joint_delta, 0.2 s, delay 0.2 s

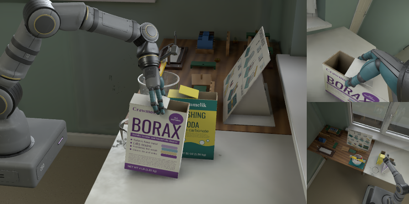R joints -9 25 24 90 130 -81 -37, 510 97 237, 30 -1 -95, -1 -100 0, 64, tips 12 0 105, 18 79 107, 3 74 105. Torso joints 539. Base. Camera 690 -1123 821, -15 89 -42, 99 16 -1

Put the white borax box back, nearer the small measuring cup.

R500496501508502501504485t503525501i499485501m501491499
